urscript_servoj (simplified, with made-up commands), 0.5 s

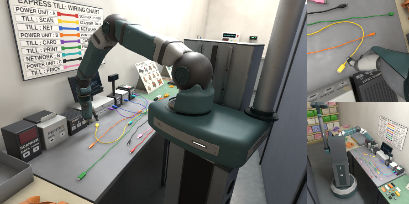R joints 85 65 74 41 -139, 75 -599 861, -35 -48 -80, 47 65 -60, 0, tips 53 53 113, 21 54 125, 5 37 70. Torso joints 752. Base. Camera 522 288 1343, -68 -64 -36, -70 72 5
servoj([1.4894, 1.1426, 1.2920, 0.7123, -2.4323])
rq_move(255)
set_thumb([0.053, 0.053, 0.113])
set_index([0.021, 0.054, 0.125])
set_middle([0.005, 0.037, 0.070])
set_torso([0.752])
set_base([0.000, 0.000, 0.0000])

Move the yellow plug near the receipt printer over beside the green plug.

servoj([1.4893, 1.1532, 1.2742, 0.7155, -2.4294])
set_thumb([0.054, 0.053, 0.113])
set_middle([0.006, 0.037, 0.071])
set_base([0.000, 0.000, -0.0001])
